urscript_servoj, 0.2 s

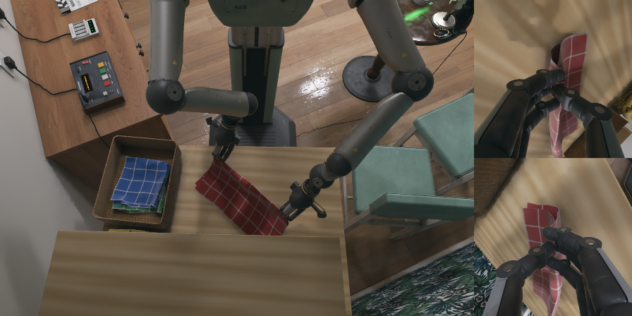R joints 76 5 -133 107 -77 -44 59, 391 -139 847, 39 -27 -88, -72 51 -47, 0, tips 0 -7 145, 23 -4 144, 0 9 149, -23 -4 144. L joints 67 33 -105 78 -32 -9 -103, 609 114 847, 29 -35 -89, 56 -69 46, 0, tips 0 10 145, 23 5 144, 0 -7 149, -23 4 144. Torso joints 882. Base. Camera 871 -33 2008, -38 -3 -93, -2 100 -3
servoj([1.3206, 0.0960, -2.3180, 1.8754, -1.3443, -0.7740, 1.0244]) # right
rq_move(255) # right
set_thumb([0.000, -0.007, 0.145]) # right
set_index([0.023, -0.004, 0.144]) # right
set_middle([0.000, 0.009, 0.149]) # right
set_ring([-0.023, -0.004, 0.144]) # right
servoj([1.1705, 0.5771, -1.8250, 1.3598, -0.5587, -0.1510, -1.7896]) # left
rq_move(255) # left
set_thumb([0.000, 0.010, 0.145]) # left
set_index([0.023, 0.005, 0.144]) # left
set_middle([0.000, -0.007, 0.149]) # left
set_ring([-0.023, 0.004, 0.144]) # left
set_torso([0.882])
set_base([0.000, 0.000, 0.0000])

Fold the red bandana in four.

servoj([1.2672, 0.0448, -2.3257, 1.8282, -1.3683, -0.7886, 1.0644]) # right
set_thumb([0.000, 0.002, 0.140]) # right
set_middle([0.000, -0.003, 0.144]) # right
set_ring([-0.023, -0.005, 0.144]) # right
servoj([1.1383, 0.6105, -1.8377, 1.3776, -0.5082, -0.1554, -1.8196]) # left
set_thumb([0.000, 0.000, 0.140]) # left
set_middle([0.000, 0.005, 0.144]) # left
set_base([0.000, 0.000, 0.0003])
